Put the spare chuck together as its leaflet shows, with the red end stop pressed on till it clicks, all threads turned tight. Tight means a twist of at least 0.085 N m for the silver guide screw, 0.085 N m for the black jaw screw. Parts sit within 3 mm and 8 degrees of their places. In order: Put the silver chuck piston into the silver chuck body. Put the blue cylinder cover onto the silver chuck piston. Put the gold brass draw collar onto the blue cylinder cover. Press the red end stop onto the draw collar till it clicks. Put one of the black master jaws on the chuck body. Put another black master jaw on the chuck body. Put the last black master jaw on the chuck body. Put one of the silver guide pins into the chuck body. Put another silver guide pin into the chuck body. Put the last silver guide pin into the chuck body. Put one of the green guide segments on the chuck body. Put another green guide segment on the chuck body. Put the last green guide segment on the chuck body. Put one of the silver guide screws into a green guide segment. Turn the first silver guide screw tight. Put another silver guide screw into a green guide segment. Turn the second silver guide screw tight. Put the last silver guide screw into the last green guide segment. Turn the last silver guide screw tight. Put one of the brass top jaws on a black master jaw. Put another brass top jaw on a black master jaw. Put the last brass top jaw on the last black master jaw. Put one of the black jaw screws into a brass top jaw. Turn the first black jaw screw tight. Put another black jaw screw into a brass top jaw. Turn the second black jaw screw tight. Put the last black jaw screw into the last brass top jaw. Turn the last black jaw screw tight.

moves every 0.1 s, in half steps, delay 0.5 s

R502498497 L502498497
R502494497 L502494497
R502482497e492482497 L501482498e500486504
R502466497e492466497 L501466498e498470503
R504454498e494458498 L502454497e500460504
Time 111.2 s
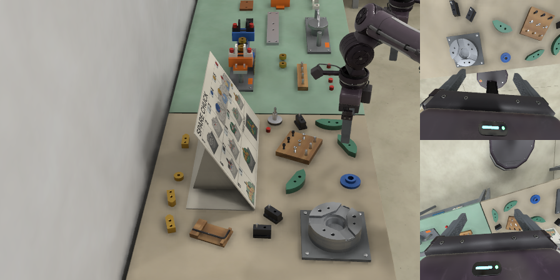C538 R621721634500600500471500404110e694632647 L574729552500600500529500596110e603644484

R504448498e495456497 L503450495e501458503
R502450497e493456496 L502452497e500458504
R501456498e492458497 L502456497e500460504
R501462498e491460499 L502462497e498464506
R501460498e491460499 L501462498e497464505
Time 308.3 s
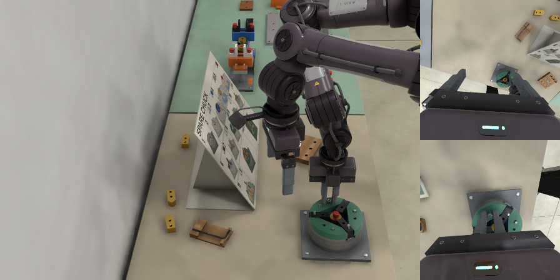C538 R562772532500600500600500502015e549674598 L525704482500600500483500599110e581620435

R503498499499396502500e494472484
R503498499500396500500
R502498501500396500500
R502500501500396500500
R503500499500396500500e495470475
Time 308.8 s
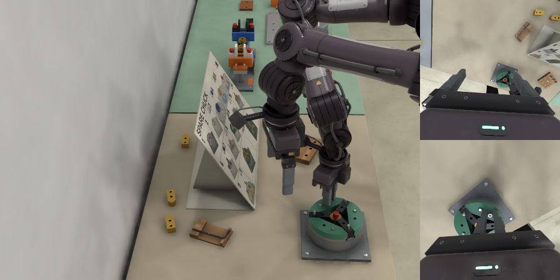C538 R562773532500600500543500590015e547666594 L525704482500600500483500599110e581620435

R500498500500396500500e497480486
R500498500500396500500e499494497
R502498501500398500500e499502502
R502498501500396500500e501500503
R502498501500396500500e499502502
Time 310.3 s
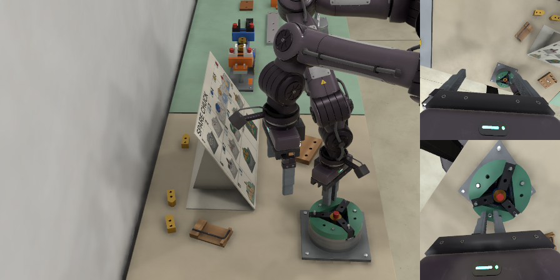C538 R562772532500600500441500419015e545656587 L525704482500600500483500599110e581620435

hold
hold
hold
R503500499500544500500
R503500499500590500500
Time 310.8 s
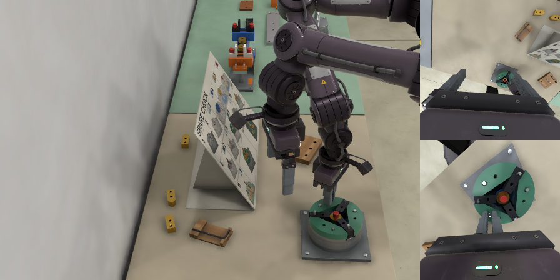C538 R562773532500600500445500416009e545656587 L525704482500600500483500599110e581620435

R503500499500604500500
R503500499499604502500
R503500499499604502500
R503500499500604500500
R503500499500604500500
R503500499500604500500e505522515
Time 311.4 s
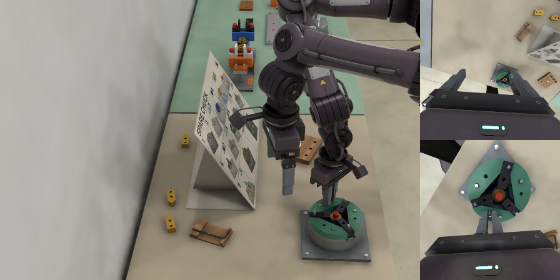C538 R562773532500600501415500448009e545661590 L525704482500600500483500599110e581620435

R503500499499604502500
R502500501499604502500
R502500501500604500500
R502500501500602500500e506520509
R502500501500604500500
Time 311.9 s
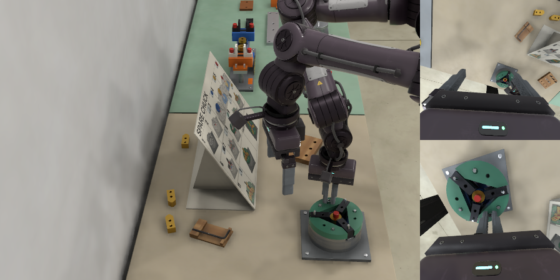C538 R562773532500600501410500544008e547668595 L525704482500600500483500599110e581620435

R502500501500604500500
R502500501500604500500
R502500501500604500500e507516504
R502500501500604500500e501502498
R502500501500604500500e498494496
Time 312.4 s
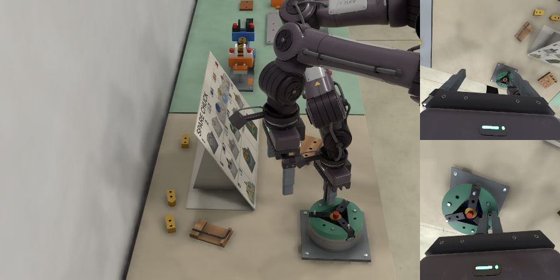C538 R562773532500600500489500599008e549675599 L525704482500600500483500599110e581620435

R502500501500604500500
R502500501500604500500e499500497
R502500501500604500500
R502500501500604500500e501502498
R502500501500604500500e498494496
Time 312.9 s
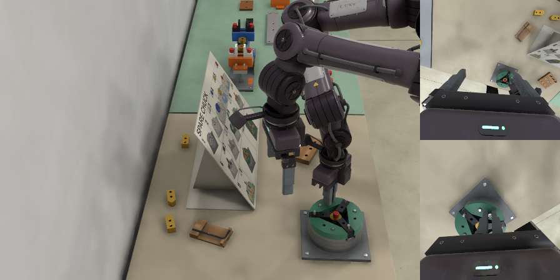C538 R562773532500600500578500562008e551677600 L525704482500600500483500599110e581620435

R502500501500604500500
R502500501500604500500e505512503
R502500501500596500510
R502500501500560500507
R502500501500522500500
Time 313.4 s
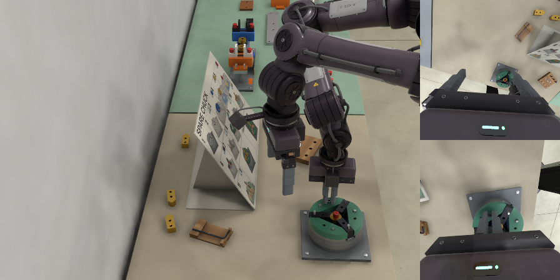C538 R562773532500600500594500467008e551678600 L525704482500600500483500599110e581620435

hold
hold
R503498499500500500500
R503496499500494500500
R504496498500456500500
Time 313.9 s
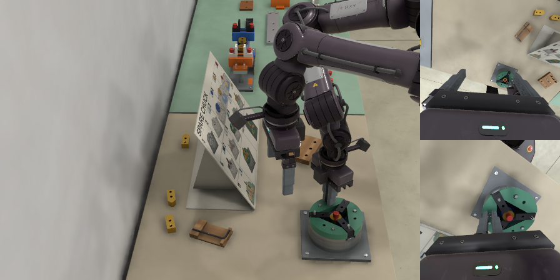C538 R562773532500600500545500410008e552681601 L525704482500600500483500599110e581620435

R503498499500414500500
R501498498500398500500e489478491
R503498499500396500500
R502498501500396500500
R502498501500396500500e492478490
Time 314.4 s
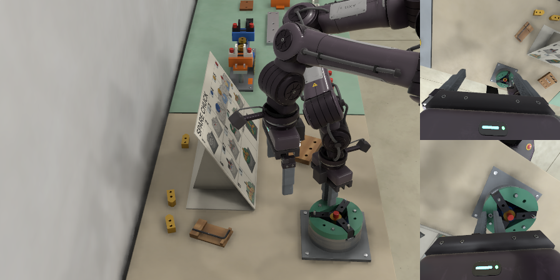C538 R562773532500600500550500413015e552680601 L525704482500600500483500599110e581620435

R503500499500396500500
R503500499499396502500e491474487
R502498501500396500500
R502498501500396500500
R503498499500398500500
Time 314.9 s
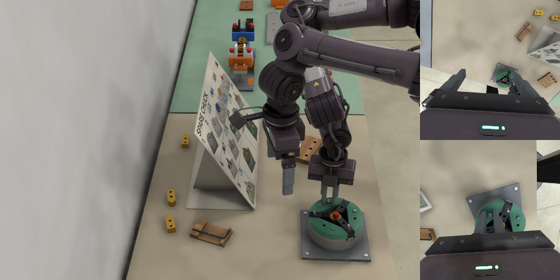C538 R562773532500600500600500493015e549674598 L525704482500600500483500599110e581620435

R503498499500396500500e492472483
R503500499500396500500
R503498499500396500500
R502498501500396500500
R502498501500396500500e495472482
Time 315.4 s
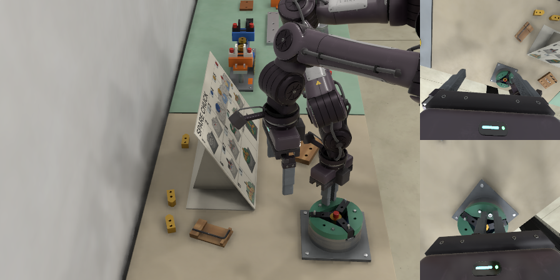C538 R562773532500600500560500580015e547668595 L525704482500600500483500599110e581620435

R503500499500396500500
R503500499500396500500
R502498501500398500500e498492496
R502498501500396500500
R502498501500396500500e499500502
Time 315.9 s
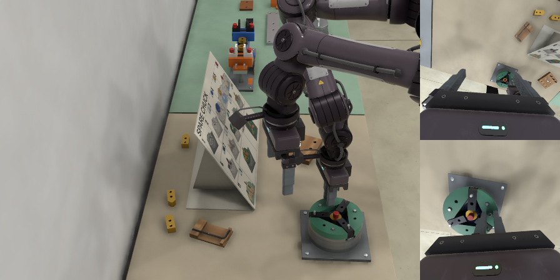C538 R562773532500600501473500596015e546662591 L525704482500600500483500599110e581620435

R500498500500396500500e500504504
R502500501500396500500e501502503
R503500499500396500500e499498497
R503498499500396500500e499502502
R503498499500404500500
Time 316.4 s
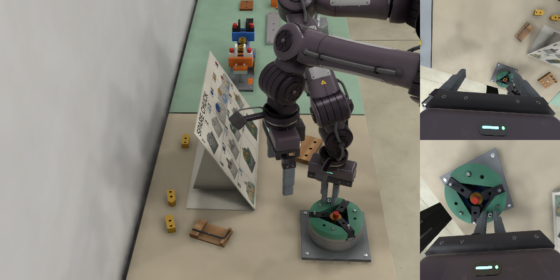C538 R562773532500600501402500519015e545657588 L525704482500600500483500599110e581620435

R502502501500442500500
R502502501500480500485
R503500502500494500500
R503500499
hold
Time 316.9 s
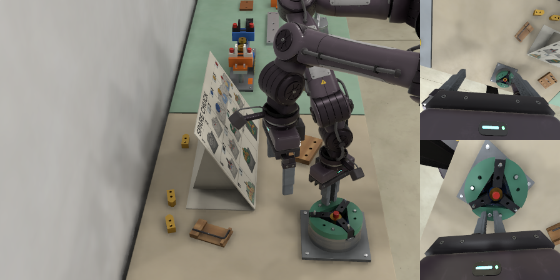C538 R562772532500600500424500435015e545658588 L525704482500600500483500599110e581620435

R503500499500500500500
hold
hold
hold
hold
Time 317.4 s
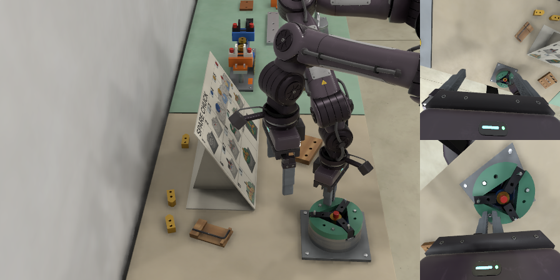C538 R562773532500600500445500416008e545656587 L525704482500600500483500599110e581620435

R502500501500544500500
R502500501500588500500
R503500499500604500500
R503500499499604502500
R503500499499604502500
R503500499500604500500
R503500499500604500500
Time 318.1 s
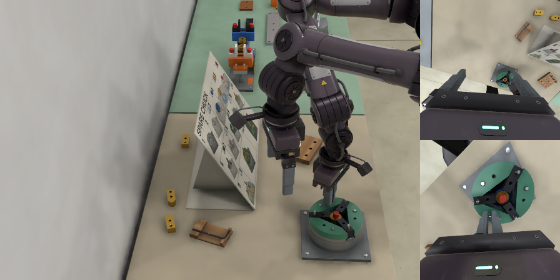C538 R562773532500600501427500431008e545659589 L525704482500600500483500599110e581620435

R502500501499604502500e506522516
R502500501500604500500
R502500501500602500500
R502500501500604500500
R502500501500604500500
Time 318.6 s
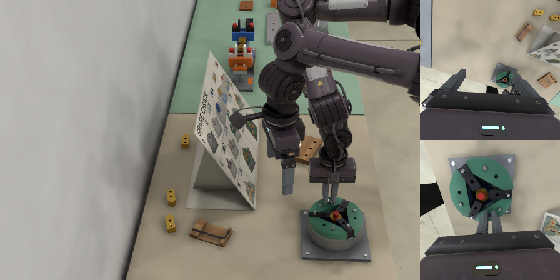C538 R562773532500600501403500525008e547668594 L525704482500600500483500599110e581620435

R502500501500604500500e507520507
R502500501500604500500
R502500501500604500500
R502500501500604500500
R502500501500604500500e501502498
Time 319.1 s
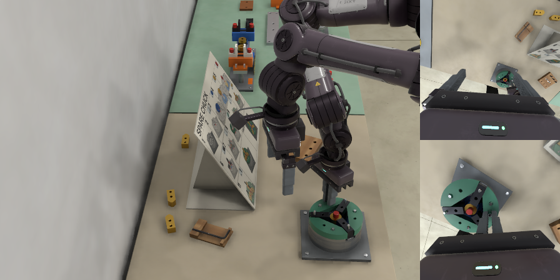C538 R562773532500600500460500591008e549673597 L525704482500600500483500599110e581620435

R502500501500604500500e496492491
R502500501500602500500
R502500501500604500500e499498497
R502500501500604500500
R502502501500604500500e500502496
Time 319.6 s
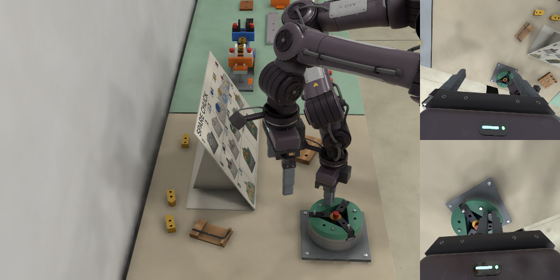C538 R562773532500600500564500577008e551678600 L525704482500600500483500599110e581620435

R502502501500604500500e497494493
R502502501500604500500
R502502501500604500500e505514503
R502502501500596500510
R502502501500562500507
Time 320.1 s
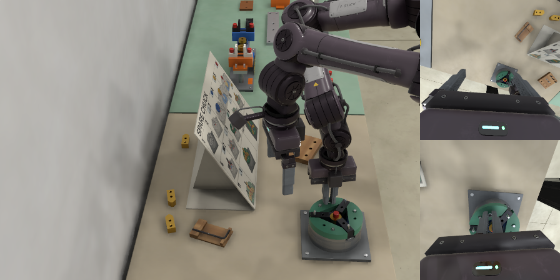C538 R562773532500600500599500488008e551679600 L525704482500600500483500599110e581620435

R502502501500524500500
hold
R503498499
hold
R504494498500492500500
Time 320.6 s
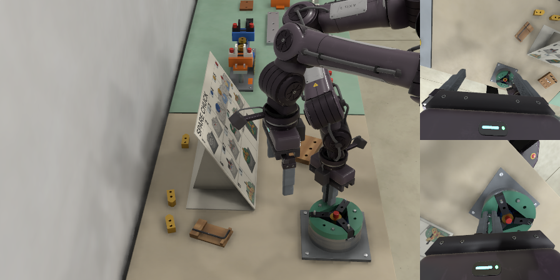C538 R562773532500600500553500415008e552680601 L525704482500600500483500599110e581620435

R503496499500454500500
R503498499500414500500
R501498498500400500500e489476491
R503498499500396500500
R502498501500396500500
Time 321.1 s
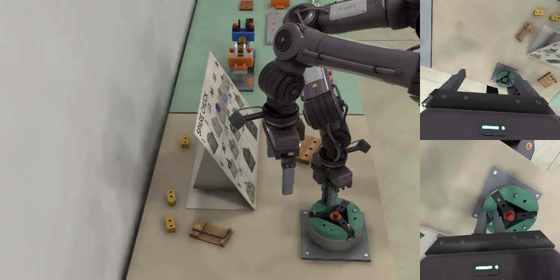C538 R562773532500600500545500411015e552681601 L525704482500600500483500599110e581620435

R502500501500396500500e490476489
R503498499500396500500
R503498499499396502500
R502500501499396502500
R502500501502396501500e491476485
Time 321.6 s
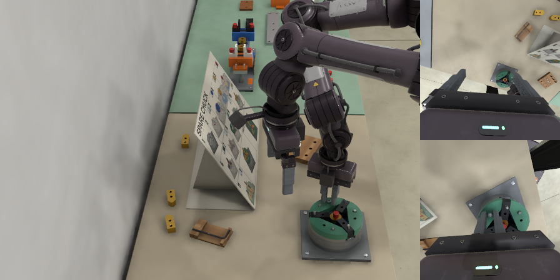C538 R562773532500600500596500474015e550676599 L525704482500600500483500599110e581620435

R503498499500396500500
R503498499500396500500
R502498501500396500500e493470481
R503498499500396500500
R503498499500398500500
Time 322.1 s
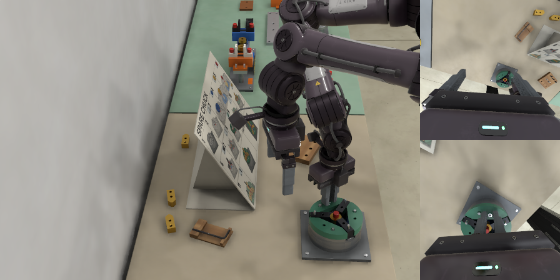C538 R562773532500600500574500567015e548670596 L525704482500600500483500599110e581620435

R502498501500396500500
R500498500500396500500
R503500499500396500500
R503500499500396500500e498490492 Le497500505
R502498501500398500500
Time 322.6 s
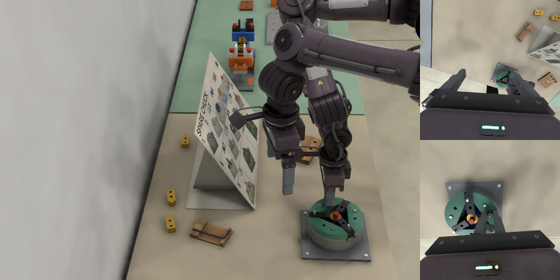C538 R562773532500600500483500598015e546662591 L525704482500600500483500599110e581620435

R502498501500396500500e499500502
R503498499500396500500e501504503
R502500501500396500500e501504503 Le495506504
R502500501500396500500e500498500
R500498500500396500500e499500502
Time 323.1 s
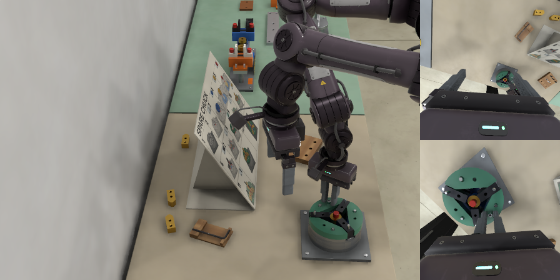C538 R562773532500600500408500538015e545657587 L525704482500600500483500599110e581620435

R503500499500402500500
R504502500500442500500
R502502501500480500500
R502502501
R502500501500500500485
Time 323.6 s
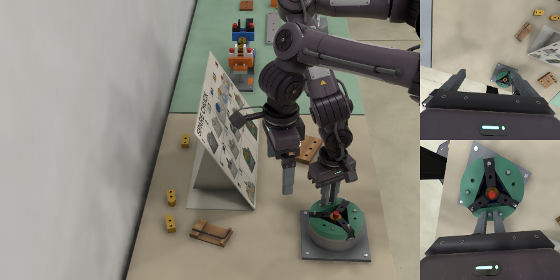C538 R562773532500600500418500442015e545658588 L525704482500600500483500599110e581620435

hold
R502500501500498500500
hold
R503498499
hold
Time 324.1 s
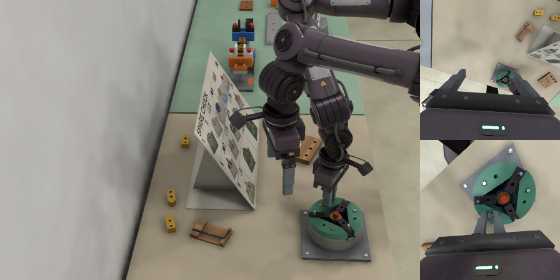C538 R562773532500600500445500416015e545657587 L525704482500600500483500599110e581620435

hold
hold
hold
R503498499500544500500
R503498499500590500500
R503498499500604500500
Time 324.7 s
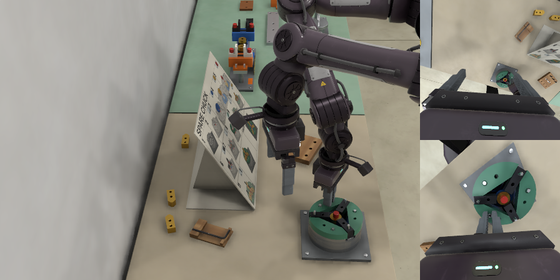C538 R562774532500600500446500416008e545657587 L525704482500600500483500599110e581620435

R503498499500604500500
R503498499500604500500
R503498499499604502500
R503498499499604502500
R503498499500604500500e506522513
R503498499500604500500
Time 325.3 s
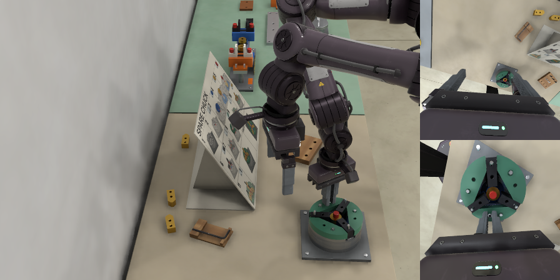C538 R562774532500600501403500475008e546663591 L525704482500600500483500599110e581620435

R501498498500604500500
R500498500500604500500
R500498500499604502500e507518512
R500498500499604502500
R500498500500604500500
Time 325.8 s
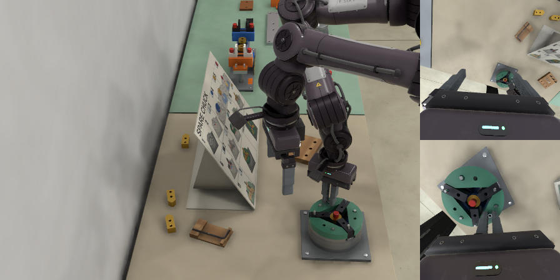C538 R562774532500600500420500561008e547669595 L525704482500600500483500599110e581620435

R500498500500604500500
R500498500500604500500e507516504
R502498501500604500500e502502501
R502498501502606501500e498496496
R502498501502606501500
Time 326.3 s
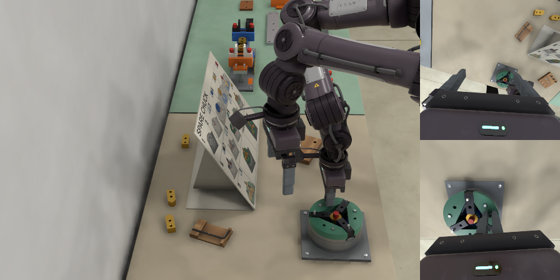C538 R562774532500600500519500598008e550677599 L525704482500600500483500599110e581620435

R502498501500604500500e498496499
R502498501500604500500
R502498501500604500500e500500500
R502498501500604500500e496492495
R502498501500602500500
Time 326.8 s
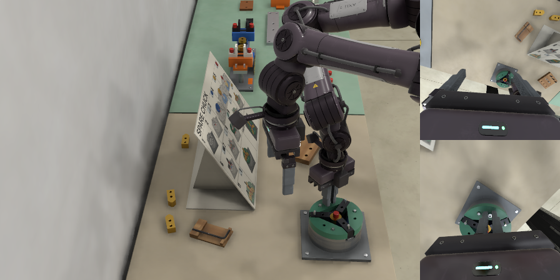C538 R562774532500600500593500536008e551680600 L525704482500600500483500599110e581620435

R502498501500604500500e505510503
R502498501500598500510
R502498501500562500507
R502498501500522500500
R502498501500504500500
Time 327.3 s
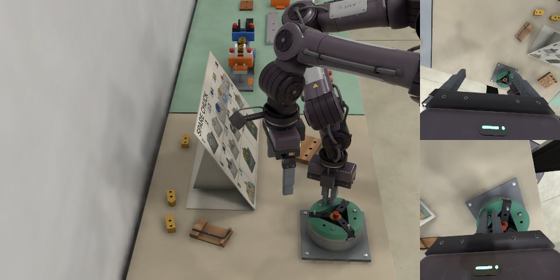C538 R562774532500600500580500440008e551680600 L525704482500600500483500599110e581620435

hold
R503496499
R503492499500492500500
R504492498500458500500e487472487
R503496499502420501500e481460481
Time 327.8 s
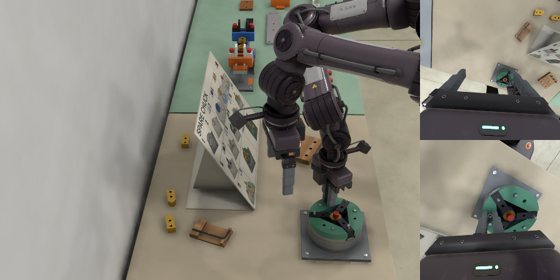C538 R562774532500600500543500410018e552682601 L525704482500600500483500599110e581620435

R503498499502404501500
R503500499500402500500
R502500501500402500500e491476492
R502498501500402500500
R503498499500402500500
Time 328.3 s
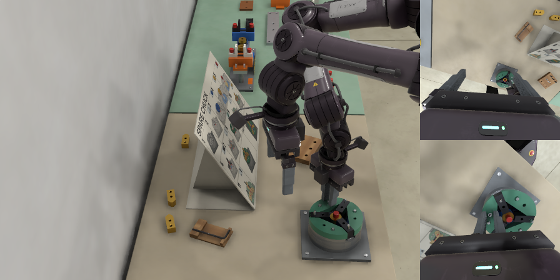C538 R562773532500600500569500428015e550677599 L525704482500600500483500599110e581620435

R504498500500402500500
R503498499500402500500
R502500501500402500500
R500498500500402500500
R502498501500402500500
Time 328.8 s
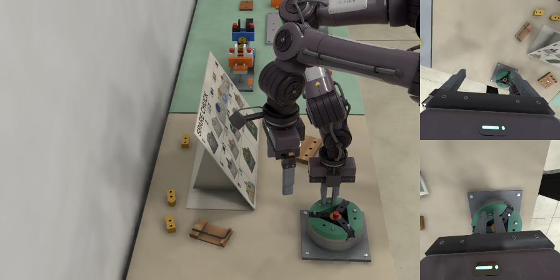C538 R562773532500600500600500505015e548672597 L525704482500600500483500599110e581620435

R503498499500402500500
R504500500500402500500e493472481
R503498499500402500500
R501498498500402500500
R502498501500402500500
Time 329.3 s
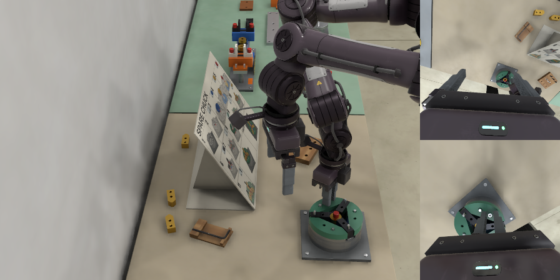C538 R562773532500600500554500584015e547667595 L525704482500600500483500599110e581620435

R502498501500402500500
R502500501500402500500e498490492
R502500501500402500500e501504503 Le497500505
R502498501500402500500e501502503 Le498502503
R502498501500408500500e500504504
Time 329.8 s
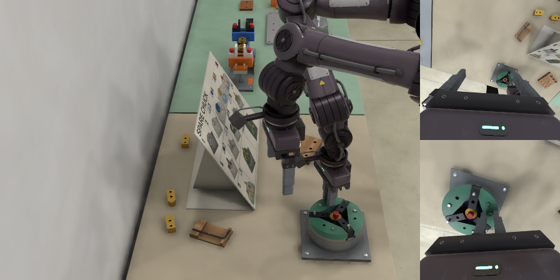C538 R562773532500600500454500589015e545659589 L525704482500600500483500599110e581620435

R503500499500444500500
R503504499500482500485
R503502499500496500500
R502500501500498500500
hold
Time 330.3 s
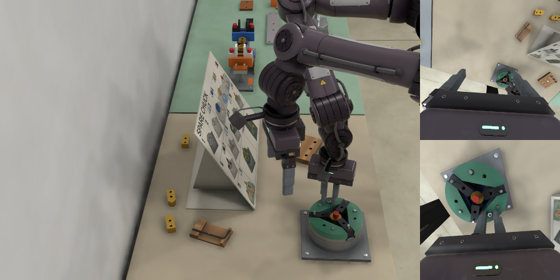C538 R562773532500600501401500516015e545658588 L525704482500600500483500599110e581620435

hold
hold
hold
R502498501500542500500
R502500501499584502500
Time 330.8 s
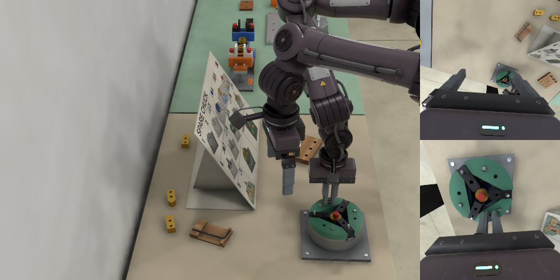C538 R562773532500600501400500507008e545659588 L525704482500600500483500599110e581620435

R502500501499596502500
R502500501500598500500
R502500501500598500500
R502500501500598500500e506522513
R502500501500600500500
R502500501500598500500
R502500501500598500500
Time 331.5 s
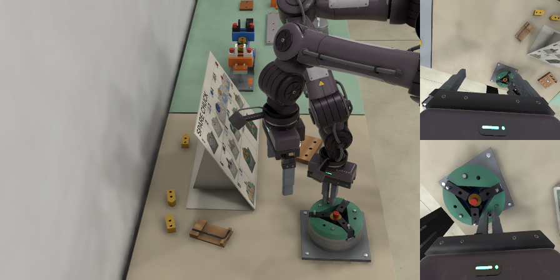C538 R562773532500600500416500554008e546663591 L525704482500600500483500599110e581620435

R503500499500598500500e506522509
R503500499500598500500
R503500499500598500500
R502500501500598500500e507516504
R502500501500598500500
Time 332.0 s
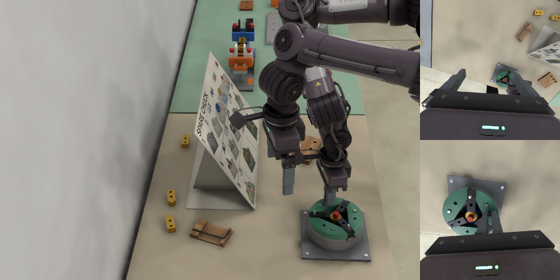C538 R562773532500600500496500600008e548670596 L525704482500600500483500599110e581620435

R502500501500598500500
R502500501500600500500
R502500501500598500500e499498494
R502500501500598500500
R502500501500598500500e503506499
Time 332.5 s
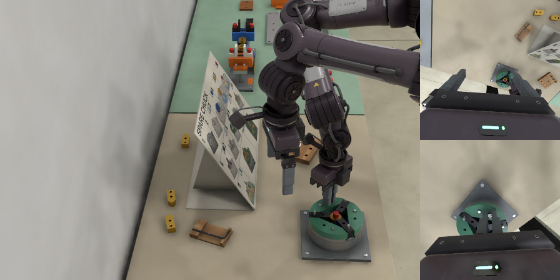C538 R562773532500600500584500554008e550677599 L525704482500600500483500599110e581620435

R502500501500598500500e497494493
R502500501500598500500
R502500501500592500510e504510500
R502500501500558500507
R502500501500522500500
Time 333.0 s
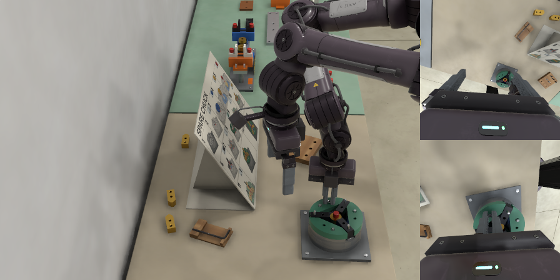C538 R562773532500600500593500462008e551679600 L525704482500600500483500599110e581620435

hold
hold
R501496498
R504492498500492500500
R503494499500458500500
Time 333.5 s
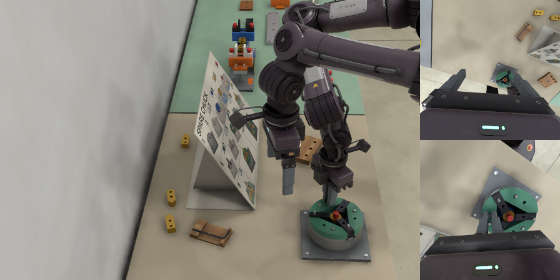C538 R562773532500600500543500410015e552680601 L525704482500600500483500599110e581620435

R503498499500420500500
R503498499500404500500e490478489
R503498499500402500500
R502498501500402500500
R503500499500402500500
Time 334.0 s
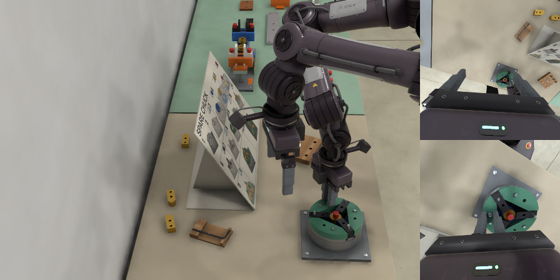C538 R562773532500600500549500413015e551679600 L525704482500600500483500599110e581620435

R503500499500402500500e490474486
R502498501500402500500
R500498500500402500500
R503498499499402502500
R502498501499402502500e494476487
